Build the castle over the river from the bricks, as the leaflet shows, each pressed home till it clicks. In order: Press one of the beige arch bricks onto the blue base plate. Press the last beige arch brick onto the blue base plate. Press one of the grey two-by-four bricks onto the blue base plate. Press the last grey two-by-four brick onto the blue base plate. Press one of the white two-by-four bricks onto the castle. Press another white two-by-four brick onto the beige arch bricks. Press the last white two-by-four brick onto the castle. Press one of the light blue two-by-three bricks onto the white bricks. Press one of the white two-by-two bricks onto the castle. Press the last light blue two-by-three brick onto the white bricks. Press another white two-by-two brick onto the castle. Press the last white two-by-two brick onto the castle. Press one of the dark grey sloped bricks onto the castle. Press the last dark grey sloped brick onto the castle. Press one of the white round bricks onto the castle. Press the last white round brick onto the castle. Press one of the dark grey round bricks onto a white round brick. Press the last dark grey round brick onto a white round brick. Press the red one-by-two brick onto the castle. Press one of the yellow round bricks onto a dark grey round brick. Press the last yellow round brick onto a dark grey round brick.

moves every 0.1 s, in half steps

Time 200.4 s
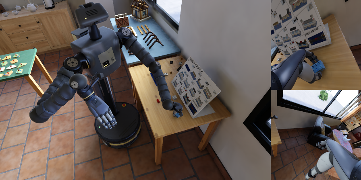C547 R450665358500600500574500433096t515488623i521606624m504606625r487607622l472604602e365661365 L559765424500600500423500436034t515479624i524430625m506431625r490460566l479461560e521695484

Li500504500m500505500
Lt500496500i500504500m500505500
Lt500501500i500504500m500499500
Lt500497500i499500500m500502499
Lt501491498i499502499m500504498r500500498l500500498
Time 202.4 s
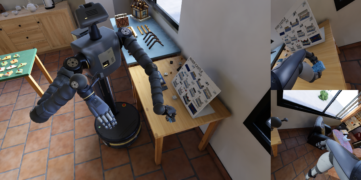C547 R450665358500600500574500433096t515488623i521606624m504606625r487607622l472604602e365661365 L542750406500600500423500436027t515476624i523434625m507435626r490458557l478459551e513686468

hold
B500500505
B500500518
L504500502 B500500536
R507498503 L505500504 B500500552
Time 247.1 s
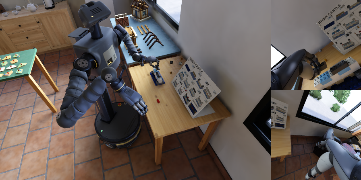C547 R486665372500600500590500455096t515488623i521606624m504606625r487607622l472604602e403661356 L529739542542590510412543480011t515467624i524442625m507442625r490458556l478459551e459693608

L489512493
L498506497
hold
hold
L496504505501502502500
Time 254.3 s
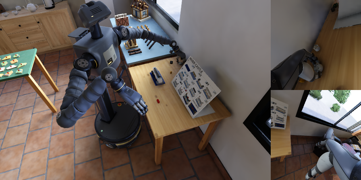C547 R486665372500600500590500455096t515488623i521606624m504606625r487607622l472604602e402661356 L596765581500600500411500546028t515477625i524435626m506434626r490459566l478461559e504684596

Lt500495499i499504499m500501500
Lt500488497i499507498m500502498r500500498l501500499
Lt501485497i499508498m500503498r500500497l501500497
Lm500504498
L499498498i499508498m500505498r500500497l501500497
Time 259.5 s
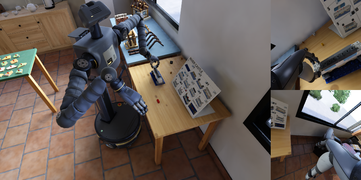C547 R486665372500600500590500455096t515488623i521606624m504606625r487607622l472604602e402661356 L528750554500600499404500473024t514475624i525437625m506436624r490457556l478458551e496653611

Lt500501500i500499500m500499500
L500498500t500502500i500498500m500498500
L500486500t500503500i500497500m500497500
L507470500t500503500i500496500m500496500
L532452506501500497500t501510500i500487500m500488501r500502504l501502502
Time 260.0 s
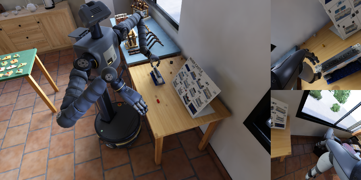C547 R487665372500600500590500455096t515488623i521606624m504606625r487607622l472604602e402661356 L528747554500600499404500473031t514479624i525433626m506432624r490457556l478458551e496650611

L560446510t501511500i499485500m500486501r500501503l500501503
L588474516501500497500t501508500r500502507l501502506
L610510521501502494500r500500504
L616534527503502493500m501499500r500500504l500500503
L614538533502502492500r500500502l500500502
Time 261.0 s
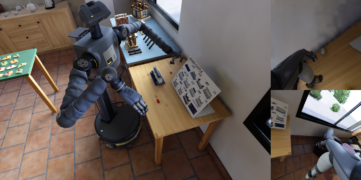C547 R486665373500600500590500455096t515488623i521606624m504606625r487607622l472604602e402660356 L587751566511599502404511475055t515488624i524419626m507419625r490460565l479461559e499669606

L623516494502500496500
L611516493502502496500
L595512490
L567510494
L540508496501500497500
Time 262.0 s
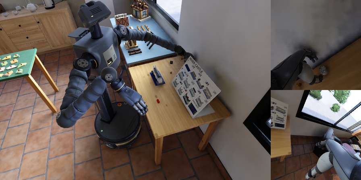C547 R486665372500600500590500455096t515488623i521606624m504606625r487607622l472604602e402660356 L613754564513599503404514476054t515488624i524419626m506421625r490460566l479461560e512686587

L503522501t500495500i500505500m500505500
L502542499t500495500i500505500m500505500
L501548497501502502500t500495500i500506500m500505500
L502538499t500496500i500506500m500505500
L500526500t500496500i500506500m500505500
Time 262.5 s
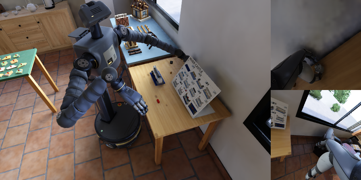C547 R487665372500600500590500455096t515488623i521606624m504606625r487607622l472604602e402660356 L614764564513599503404514476038t515481624i524428626m506429625r490460566l479461560e512690583

L499516498t500496500i500506500m500505500
L500508500t500496500i500506500m500505500
Lt500496500i500506500m500505500
Lt500495500i500506500m500505500
Lt500501500i500506500m500501500
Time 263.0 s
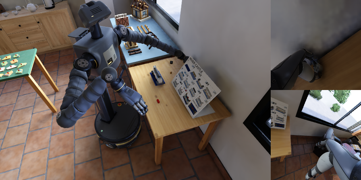C547 R487665372500600500590500455096t515488623i521606624m504606625r487607622l472604602e402660356 L614765564513599503404514476028t515477625i524435626m506435626r490460566l479461560e513692582

Lt500496499i499503499m500502499
Lt501490498i499504498m500504498r500500498l500500498
Lt501484497i499504498m500506498r500500497
Lt501488498m500504499l500500497
Li499505499m499505498r500500497
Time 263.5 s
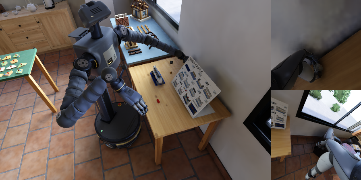C547 R486665372500600500590500455096t515488623i521606624m504606625r487607622l472604602e402660356 L614765564513599503404514476026t515476624i524436625m507435626r491460563l479461557e513692582

Lr500500497l501499497
L498498501m500506498
L496484500r500500497l500499498
L488468500t501488497i499506498l500500498
L457452496r499499497l500500498e478464556
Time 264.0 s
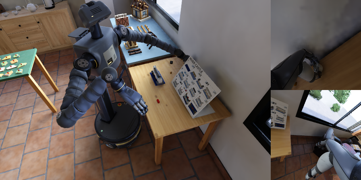C547 R487665372500600500590500455096t515488623i521606624m504606625r487607622l472604602e402660356 L613762564513599503404514476026t515476625i524436626m507436625r491460559l479460554e512690584

L424444491
L394452488l500499498
L375468481500500500500t501486497i499507498m499507497r500499499
L371474467t501484496l500499499
L377470449r500499499
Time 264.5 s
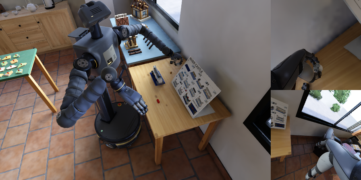C547 R486665373500600500590500455096t515488623i521606624m504606625r487607622l472604602e403661356 L582750558514599504404515476025t515476624i524437625m506436625r490459557l478459551e500675603

L390464429r500499499
L402462415r500498499
L409464406
L409470403498502501500e508546474
L407480400e509568461
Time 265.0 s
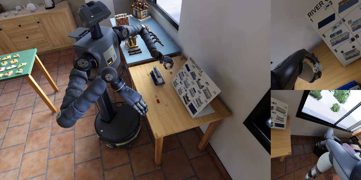C547 R486665372500600500590500455096t515488623i521606624m504606625r487607622l472604602e403661356 L558741537514599503404515477025t515476624i524437625m506436625r490457556l478458551e499677603

L407488400e508586445
L415498409501500502500
L430504426
L451512451
L471514473
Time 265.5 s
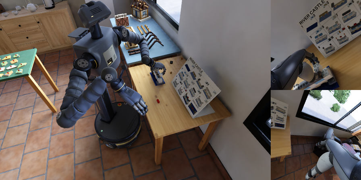C547 R486665372500600500590500455096t515488623i521606624m504606625r487607622l472604602e402661356 L538741515514599504404515477025t515476624i524437625m506436625r490457556l478458551e499698589

L488512489
hold
hold
hold
L502512499498502501500
L502526499499504503500
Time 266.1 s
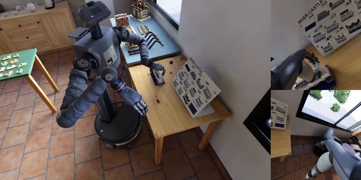C547 R486665372500600500590500455096t515488623i521606624m504606625r487607622l472604602e402660356 L537743514514599503404514477025t515476624i524437625m506436625r490457556l478458551e499700588

L501528502
L500522504
L498516504
L498510501
L500504500
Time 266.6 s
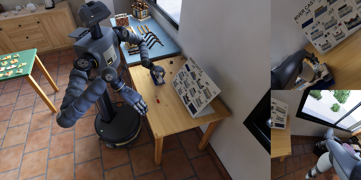C547 R486665372500600500590500455096t515488623i521606624m504606625r487607622l472604602e402660356 L537749515513599503403513479025t515476624i524437625m506436625r490457556l478458551e497700588

hold
hold
L500510500t501477493i498511496m500511496r499500501
L500520500498500501500t502470490i498515495m500514494
L500526500t502469489
L501526502r500500499e500500500
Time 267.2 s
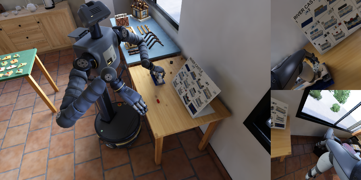C547 R486665372500600500590500455096t515488623i521606624m504606625r487607622l472604602e402660356 L537750515513599502403513478024t515475624i524437625m506436625r489457557l478458551e497701589

L500526500t503470490i497515495m499515494
L501524502
L501516502
L501506502
L501506502
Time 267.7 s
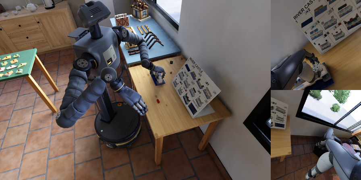C547 R486665372500600500590500455096t515488623i521606624m504606625r487607622l472604602e402661356 L537750514512599502403513478024t514475624i524437625m505436625r490457556l478458551e497700589

L501506502
hold
hold
L500504500t503477493i498511496m500511495
L500500500t501492499i499504499m500504499
Lt500501500i500499500m500499500
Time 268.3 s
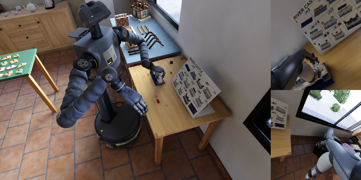C547 R486665372500600500590500455096t515488623i521606624m504606625r487607622l472604602e402661356 L537750514512599502403512479025t514476624i524436625m505435625r490457556l478458551e497700589

L500498500t500502500i500498500m500498500
L500488500t500503500i500497500m500497500
L503470505500498500500t500504500i500496500m500496500
L512446523500492500500t500511500i500486500m500488500r500502504l500501501
L523432545498486501500t501511500i500485500m501487500r500501503l501502505
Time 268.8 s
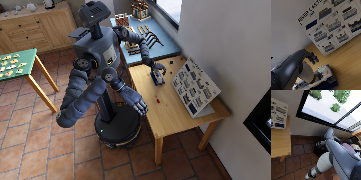C547 R486665372500600500590500455096t515488623i521606624m504606625r487607622l472604602e402660356 L538741518512599503404512475044t514484624i524426626m505425625r490458558l478459552e499698590

L538456573499476503500t501507500m501490500r500502507l500501504e509440544
L550492596499468506500r500500504l500501503
L556516606499464506500r500500504l500500502
L556524606498464504500r500500502
L555528607498466504500r500500502l501500502
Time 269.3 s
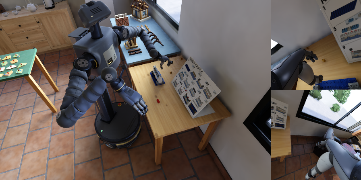C547 R487665372500600500590500455096t515488623i521606624m504606625r487607622l472604602e402660356 L552741544507600503415507447056t515489624i524418626m506419625r490459564l478460557e498682602

L555528607498466504500r500500502
L557528608498464504500l500500502
L556526609498464504500r500501501l500500502e502468511
L556522609498464504500r500501501
L555518607497464502500
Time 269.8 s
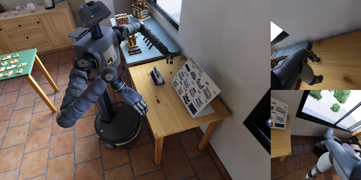C547 R486665372500600500590500455096t515488623i521606624m504606625r487607622l472604602e402660356 L565748570502600502435503424056t515489624i524418626m506419625r490460566l478460559e497672607

L548520597497468502500
L541520581498474501500
L527520551498482501500
L514520527500490500500
L506512510
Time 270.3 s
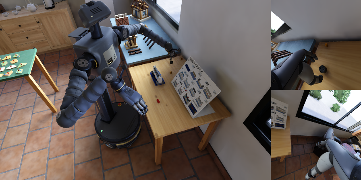C547 R487665372500600500590500455096t515488623i521606624m504606625r487607622l472604602e402660356 L575753588500600499452500412056t515489624i524418626m506419625r490460566l478460560e498675605

hold
hold
L497500499
L497504499t500495500i500504500m501504500
L499524498i500505500m501505500
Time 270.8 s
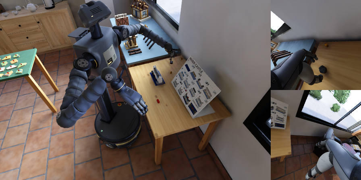C547 R486665372500600500590500455096t515488623i521606624m504606625r487607622l472604602e402660356 L575754589500600500452500412054t515488624i524419626m506419625r490460566l478460560e498676605

L499544498t500495500i500505500m500505500
L497546499t500496500i500505500m500505500
L500536500t500496500i500505500m500505500
L500526500500500500500t500496500i500506500m500505500
L500518500t500496500i500506500m500505500
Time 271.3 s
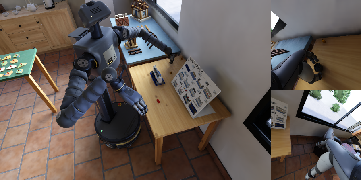C547 R486665372500600500590500455096t515488623i521606624m504606625r487607622l472604602e402660356 L575765589500600500452500412037t515480624i524429626m506429625r490460566l478460560e497683602

Lt500496500i500506500m500505500
Lt500496500i500506500m500505500
Lt500496500i500506500m500505500
Lt500496500i500506500m500505500
Lt499500500i500502500m500501500
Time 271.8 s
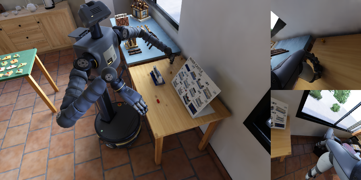C547 R486665372500600500590500455096t515488623i521606624m504606625r487607622l472604602e402660356 L575765589500600500452500412027t515477625i524436626m506435626r490460566l478460560e497683601

Lt500494499i499503499m500502499r500500499l501500499
Lt501488497i499505498m500504498r500500497l501500498
Lt502484496i499507497m500506497l501500497
Li499507498r500500497
Lt501485497i499508498m499507498r500500497l501500498
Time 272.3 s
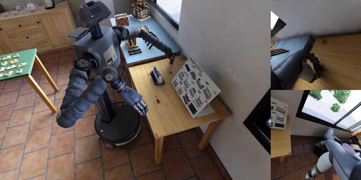C547 R486665372500600500590500455096t515488623i521606624m504606625r487607622l472604602e402660356 L575765589500600500452500412025t515476624i524436625m507435625r490460563l479460557e497683601

L499498498r500500497l500500498
L499486498r500500497l500500498
L496470493500502500500
L485450472500510500500m500507497r500499497l500499498
L472440447500518500500
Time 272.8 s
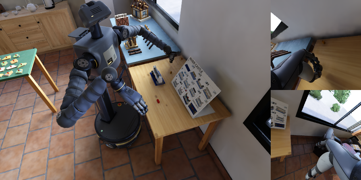C547 R487665372500600500590500455096t515488623i521606624m504606625r487607622l472604602e402660356 L572757584500600500448500415025t515475624i524437626m506435625r490460559l479460553e497679604

L460446421500526500500e502456518
L450460404499530503500r500499498l500499498
L447464396499534503500
L447464396500534500500
L448460398500534500500r499499499
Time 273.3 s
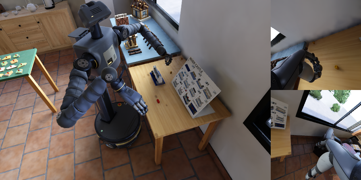C547 R487665372500600500590500455096t515488623i521606624m504606625r487607622l472604602e403661356 L559746558500600501425501433024t515475624i525437625m506435625r490459556l478458551e497673606

L449458400498534501500
L449460400498532501500
L447468399498532501500
L446480394500534500500
L446490394500534500500e517562452
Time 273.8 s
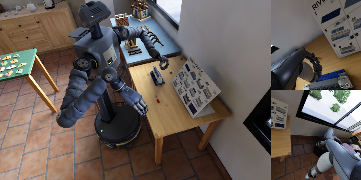C547 R486665372500600500590500455096t515488623i521606624m504606625r487607622l472604602e403661356 L545738530500600500408500460024t515475624i525437626m506435625r490458556l478458551e499684600

L452498403498532501500
L459506419498528501500
L471514445500518500500
L484516470500510500500
hold
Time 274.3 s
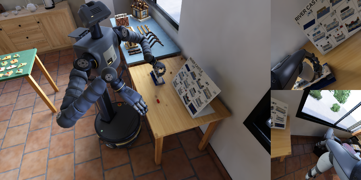C547 R486665372500600500590500455096t515488623i521606624m504606625r487607622l472604602e403661356 L537739515500600500403500477024t515475624i525437626m506435625r490458556l478458551e502696589

L499504498
hold
hold
L501510502498494501500
L501520502498490501500
L500518500500492500500
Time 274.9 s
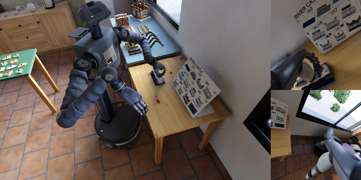C547 R486665372500600500590500455096t515488623i521606624m504606625r487607622l472604602e402661356 L537742515500600499404499473024t515475624i525437626m506435625r490458556l478458551e501697589

L500512500t502485497i498508498r500499500
L500506500
hold
hold
L500510500499500498500t503482495i498510497m500509497
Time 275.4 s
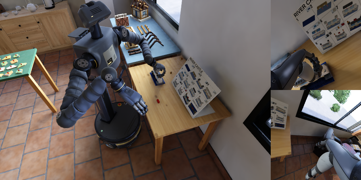C547 R486665372500600500590500455096t515488623i521606624m504606625r487607622l472604602e402661356 L537744514500600499404500472024t515475625i524437626m506435625r490457556l478458551e500698588

L500520500t504473491i497514495m500513495
L498526501t504470489i497515494m500514494
L498528501t504470489
Lt503470490
Lt503470490
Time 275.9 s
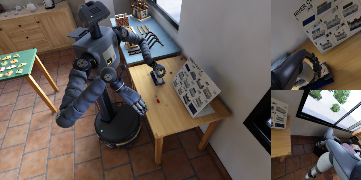C547 R486665372500600500590500455096t515488623i521606624m504606625r487607622l472604602e402660356 L537745514502600498404501472023t515475624i524438625m506436624r490457556l478458551e499699588

L500516500
L498506501
L498506501
hold
hold
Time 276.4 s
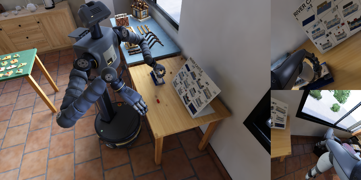C547 R486665372500600500590500455096t515488623i521606624m504606625r487607622l472604602e403661356 L537745514501600499404501472023t515475624i524438625m506436624r490457556l478458551e500699588

hold
L500504500t502477493i498511496m500511496
L500500500t501492498i499504499m500504499
Lt500501500i500499500m500499500
L500500500t500502500i500498500m500498500
L500494500t500503500i500497500m500497500
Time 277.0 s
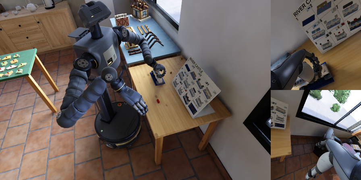C547 R486665372500600500590500455096t515488623i521606624m504606625r487607622l472604602e403661356 L537745514501600499404500472027t515477624i524437625m506435625r490457556l478458551e500699588

L500486500t500503500i500496500m500496500
L500474500t500510500i500486500m500488500r500501502l500501501
L500468500t500508500i500486500m500488500r500502506l501502505e513488499
L500472500r500501504l500501504
L500482500i499496500r500501503l500501503
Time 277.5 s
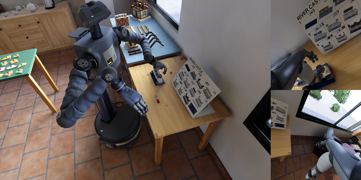C547 R486665372500600500590500455096t515488623i521606624m504606625r487607622l472604602e403661356 L537739514501600499404500472049t515486624i524422625m506422625r490459560l478460554e502697588

L500490500r500500502l500500502
Lm500499500
Lr500500502l501500502
Lr500500502
L500500500r500500502l501500502
R500490500e500490500 L500492500r500500502e500490500
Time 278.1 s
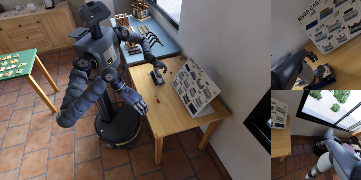C547 R486665372500600500590500455096t515488623i521606624m504606625r487607622l472604602e403661356 L537737514501600499404500472053t515487624i524420625m506420625r490459564l479461558e502697588

R500474500e500474500 L500476500e500476500
R500460500e502462499 L500460500r500501501e502462499
R498450501e504458500 L500450500e502458499
R498448501e506456499 L500448500e502456499
R500454500e503458501 L500454500e500458500
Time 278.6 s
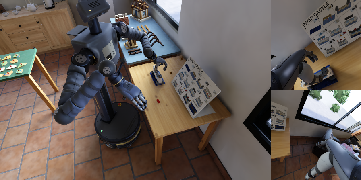C547 R486654372500600500590500455096t515488623i521606624m504606625r487607622l472604602e404651355 L537726514501600499404500472053t515487624i524420625m506420625r490460566l479460559e503687588

R500460500e500458500 L500460500e500458500
R500462500e498458501 L500462500e500458500
R500466500e496460500 L500466500e498460501
R500480500e491468501 L500480500e496470500
hold
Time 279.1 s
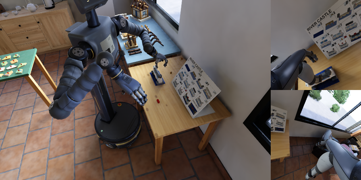C547 R486645372500600500590500455096t515488623i521606624m504606625r487607622l472604602e403641356 L537717514501600499404500472053t515487624i524420625m506420625r490460566l479460559e502677588

L498500501
hold
hold
hold
B503500497
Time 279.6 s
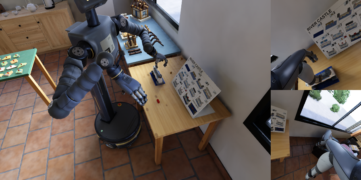C547 R486645372500600500590500455096t515488623i521606624m504606625r487607622l472604602e402640356 L537717515501600499404500472053t515487624i524420625m506420625r490460566l479460559e502677588

B513500490
R502500499 B527500479
B541499468
R511506491 L509504492 B551498459
B557498455
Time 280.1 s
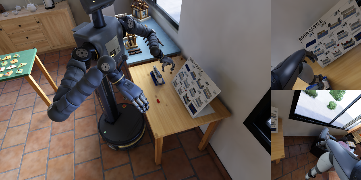C547 R489645359500600500585500448096t515488623i521606624m504606625r487607622l472604602e404640350 L552717496501600499402500481053t515487624i524420625m506420625r490460566l479460559e524677572

R500502496 L501500494 B560497454
B560497454
B556498458
B548498465
B537499471
